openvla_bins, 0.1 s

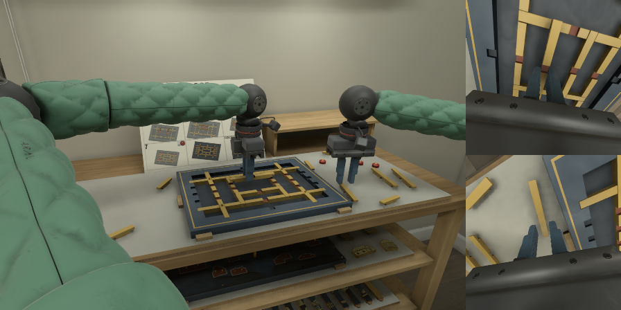R 309 65 786, 0 92 38, -100 3 -6, 21. L 43 57 801, 1 92 39, 28 37 -89, 11. Base. Camera 416, -1 -92 -39

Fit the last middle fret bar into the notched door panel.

128 132 130 128 128 128 50 128 130 129 128 128 128 1 128 128 128
